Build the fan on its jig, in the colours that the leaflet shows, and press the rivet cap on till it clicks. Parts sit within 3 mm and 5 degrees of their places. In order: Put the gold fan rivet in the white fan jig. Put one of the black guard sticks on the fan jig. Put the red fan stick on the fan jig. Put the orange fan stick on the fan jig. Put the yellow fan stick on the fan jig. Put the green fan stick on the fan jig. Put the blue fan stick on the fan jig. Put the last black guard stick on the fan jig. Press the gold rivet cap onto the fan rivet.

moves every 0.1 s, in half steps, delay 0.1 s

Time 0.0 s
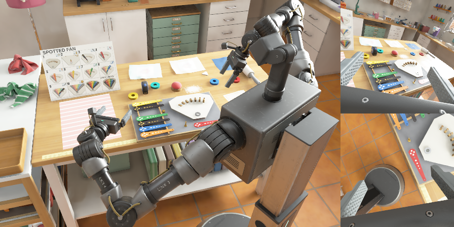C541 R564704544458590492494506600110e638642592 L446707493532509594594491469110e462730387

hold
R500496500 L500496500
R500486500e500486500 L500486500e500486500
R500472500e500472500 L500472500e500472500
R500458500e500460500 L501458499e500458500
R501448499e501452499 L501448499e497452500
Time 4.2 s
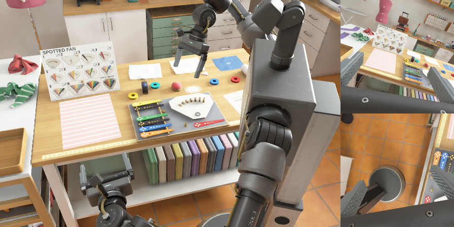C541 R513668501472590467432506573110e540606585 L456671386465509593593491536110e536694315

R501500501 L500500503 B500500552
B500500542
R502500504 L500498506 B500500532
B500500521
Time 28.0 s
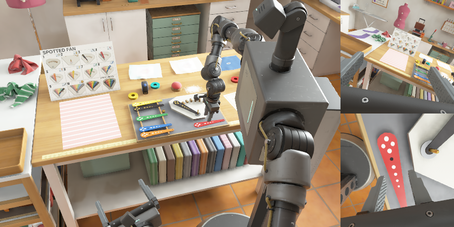C541 R553780559494600501473498596038e566671610 L467671366451509587587491549110e557694307

R501516499
hold
hold
hold
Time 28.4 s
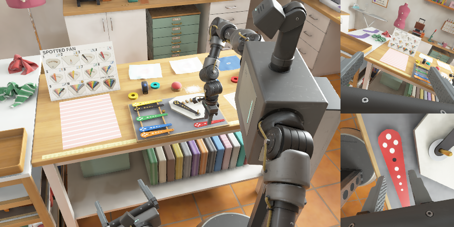C541 R553783559496600499473500596038e565672609 L467671366451509587587491549110e557694307

hold
hold
R500510503
R503518503
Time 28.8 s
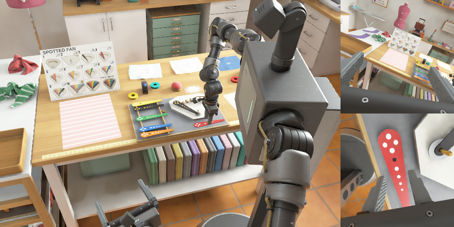C541 R553783559496600499474500596038e565672609 L467671366451509587587491549110e557694307

R503522503
R501518501
R501512501
R500508500
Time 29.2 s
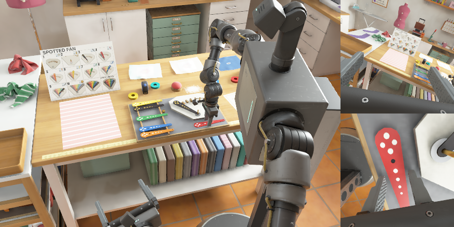C541 R553787559496600499474500596038e564674609 L467671366451509587587491549110e557694307

hold
hold
hold
R500504500500500500462
hold
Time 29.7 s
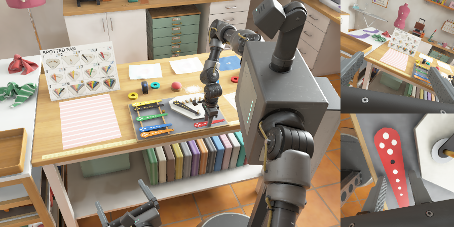C541 R553787559496600499474500596038e564674609 L467671366451509587587491549110e557694307

hold
hold
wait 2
R501500501
R501486501
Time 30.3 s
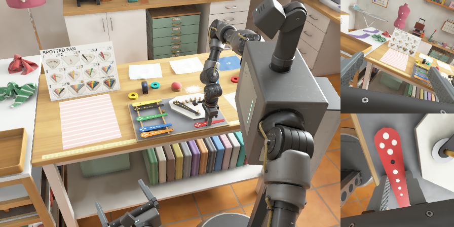C541 R553787559496600499474500596028e564674609 L467671366451509587587491549110e557694307

R499466501
R497428503
R492406509500504500500
R476426530500528500500
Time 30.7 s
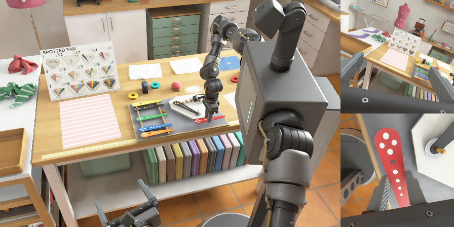C541 R552775560495600499474500597028e569667611 L467671366451509587587491549110e557694307

R455466554500556500500
R441494570501572499500
R435500576501576499500
R435500576500576500500
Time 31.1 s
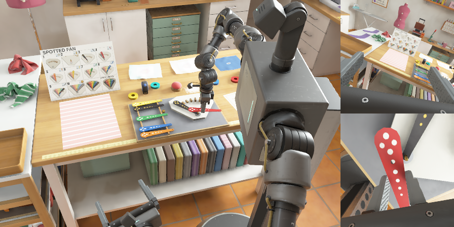C541 R542771572496600501517500599028e572662612 L467671366451509587587491549110e557694307

R438500576500576500500
R442500572500572500500
R444500566501566501500
R452502557503558500500
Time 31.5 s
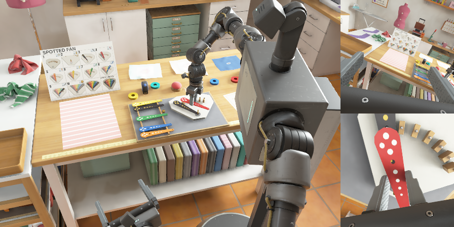C541 R531771586497600502562500578028e571661612 L467671366451509587587491549110e557694307

R462506543501546499500
R476510527500528500500e479498497
R489512512e484500497
R497510503
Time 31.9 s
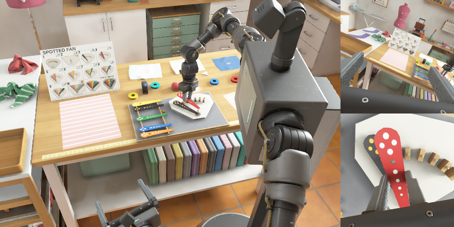C541 R525772593498600503578500563028e567661612 L467671366451509587587491549110e557694307

hold
hold
hold
R501504501
R503506500500502500500
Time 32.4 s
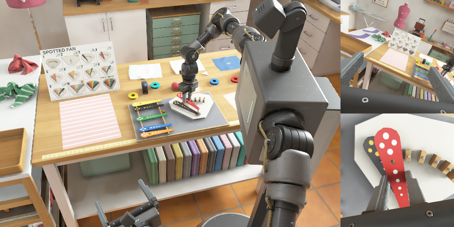C541 R525773593497600503578500563028e567662612 L467671366451509587587491549110e557694307

R501508499
R500508500
R500508500
R500508500
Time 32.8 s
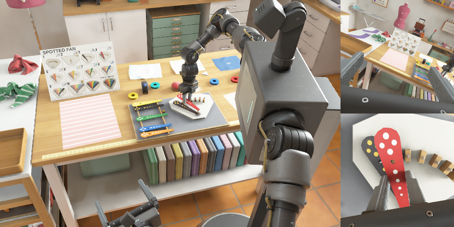C541 R526775593497600503578500562028e566662611 L467671366451509587587491549110e557694307

R500510500
R500512500
R500514500
R500514500
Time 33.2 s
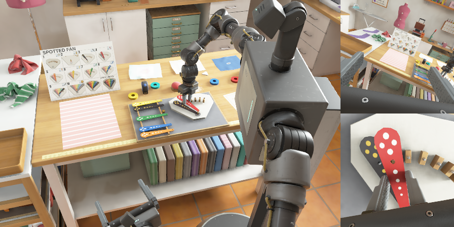C541 R526777593497600503578500562028e565663611 L467671366451509587587491549110e557694307

R500514500
R500514500
R500514500
R500514500
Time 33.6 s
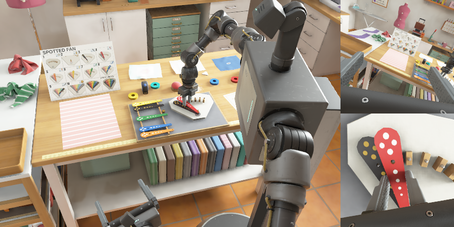C541 R525780593497600503578500562028e564665611 L467671366451509587587491549110e557694307

hold
R500504500
hold
hold
R500500500500500500510
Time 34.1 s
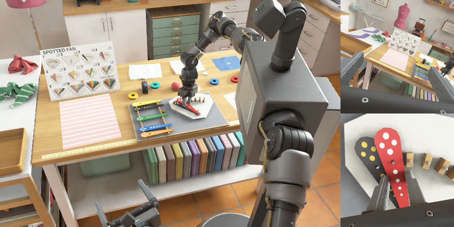C541 R525781593497600503578500562028e563665610 L467671366451509587587491549110e557694307

R500500500500500500505
hold
hold
R501492499500496500500
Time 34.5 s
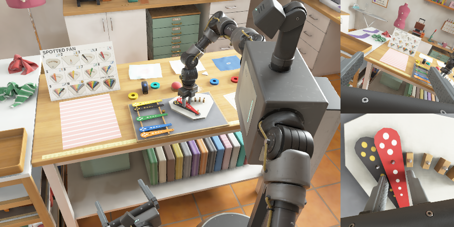C541 R525781593497600503578500562033e563665610 L467671366451509587587491549110e557694307

R501476499500488500500
R493460496506478508500
R479450487517470523500
R461456466529460536500
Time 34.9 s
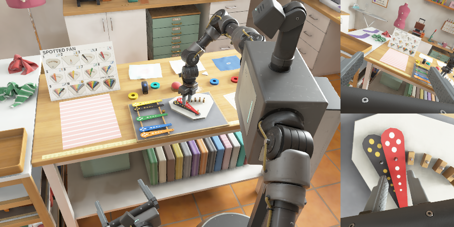C541 R524775592490599507569501572033e568662612 L467671366451509587587491549110e557694307

R441472440535454542500
R426488418539452537500
R416494405539450529500
R416498396535448515500e393554458
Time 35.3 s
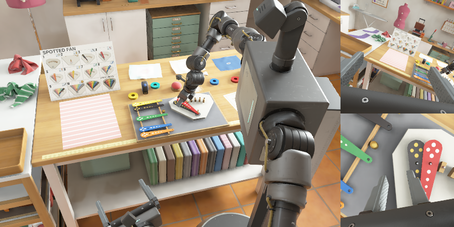C541 R510771577462589523542494590033e561668609 L467671366451509587587491549110e557694307

R418500390528446498500
R422500389517446481500
R425502391506448466500
R437506402497452455500
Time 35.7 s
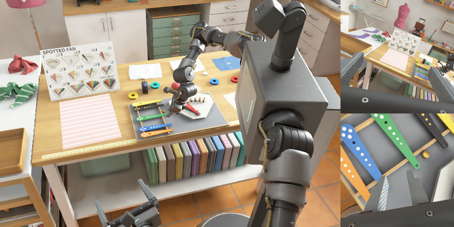C541 R495771556461590520505481598033e534675596 L467671366451509587586491549110e557694307

R449512412488454450500
R467522431481464452500e431490445
R481534452479478457500
R493538472482492468500
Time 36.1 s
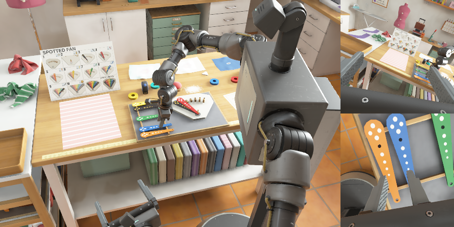C541 R487775541489599504476494597033e519674585 L467671366451509587586491549110e557694307

R496534489
R500522497496500496500
R501512501
R500504500
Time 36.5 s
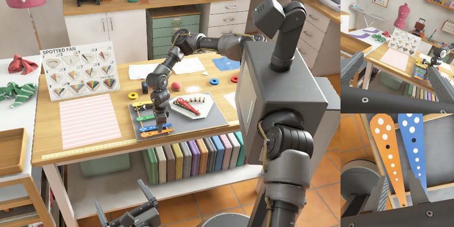C541 R487780540496600499475500597033e518676582 L467671366451509587587491549110e557694307

R500502500
hold
hold
hold
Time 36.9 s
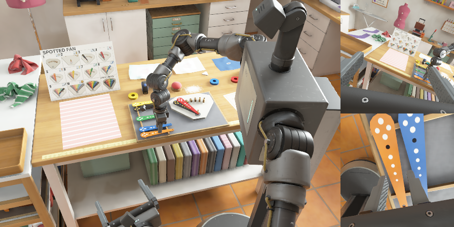C541 R487781540496600499475500597033e518677582 L467671366451509587587491549110e557694307

R496498499
R493498496
R485498492501498499500
R480500490
R478500491
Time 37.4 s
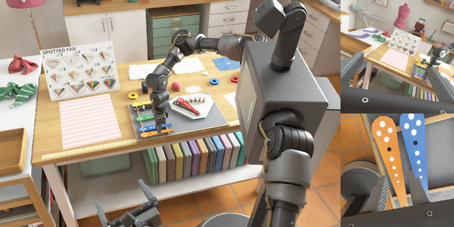C541 R485781539496600499474500597033e516677580 L467671366451509587587491549110e557694307

R484500494
hold
R499498499
R500500500
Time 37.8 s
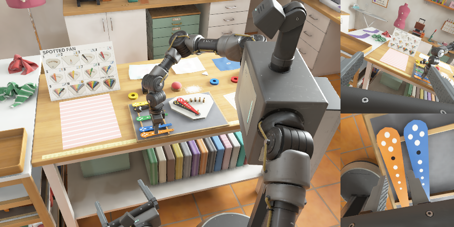C541 R482781538496600499474500597033e515677579 L467671366451509587587491549110e557694307

R499500499
hold
hold
hold
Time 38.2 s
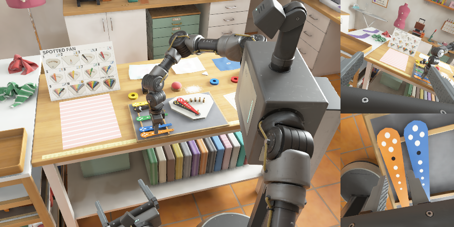C541 R482781537496600499474500597033e515677579 L467671366451509587587491549110e557694307

R501508501
R500518500499498501500
R500522500
R500518500
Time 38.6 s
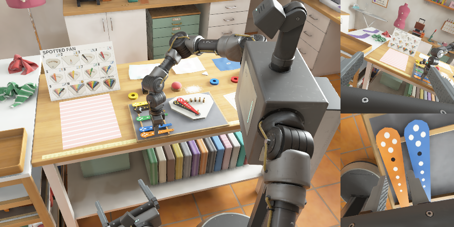C541 R482783537496600499473500596033e515678578 L467671366451509587587491549110e557694307

R500512500
R500508500
hold
hold
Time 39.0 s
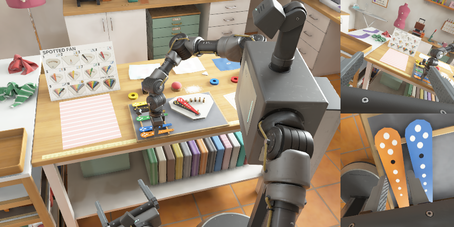C541 R482785537496600499473500596033e515680578 L467671366451509587587491549110e557694307

hold
R500500500500500500467
hold
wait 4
R500490500500504500500
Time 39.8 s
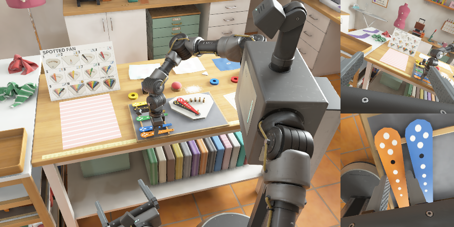C541 R482785537496600499473500596028e515680578 L467671366451509587587491549110e557694307

R500472500500512500500
R508448509500528500500
R521426524500546500500
R541430553500560500500
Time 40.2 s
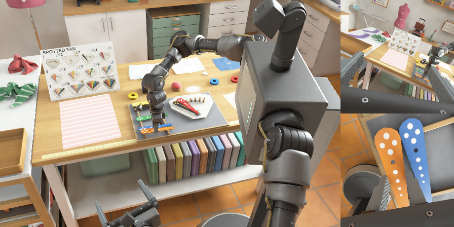C541 R483776539495600499491500600028e517675582 L467671366451509587587491549110e557694307

R566458582501564499500
R584488604500564497500
R592500611499562499500e604482579
R592502611500562500500e611478574
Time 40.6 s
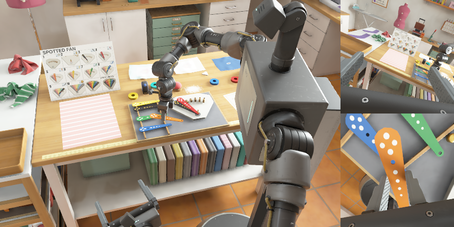C541 R498771557496600501534500594028e534670597 L467671366452509587587491549110e557694307

R589500608500562500500e610476563
R587500604500560500500e607474552
R586500602500558500500
R578500593500552500500
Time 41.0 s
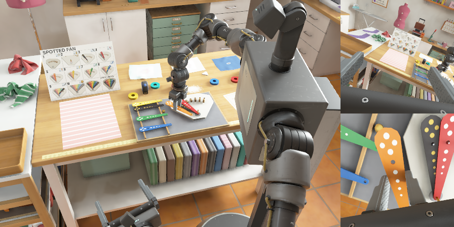C541 R515771578497600503569500572028e555665608 L467671366451509587587491549110e557694307

R569500582500546500500
R557500569500538500500
R544502555500532500500
R531506538501522499500
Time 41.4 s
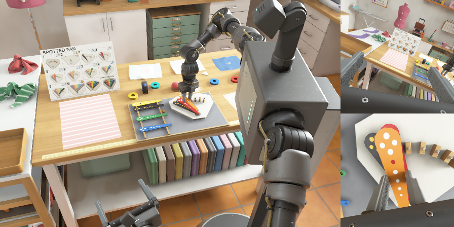C541 R527771593497600503586501550028e570661612 L467671366451509587587491549110e557694307

R518512522501512499500
R508512509
R502508504500502500500
R500504500
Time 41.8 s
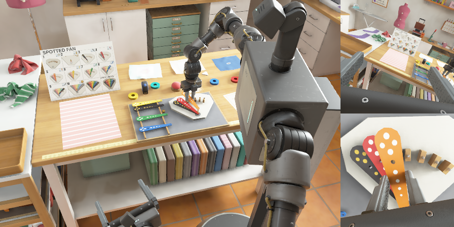C541 R530773596498600504589500545028e571661612 L467671366451509587587491549110e557694307

hold
hold
R500500500
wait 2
R500504500500498500500
R500506500
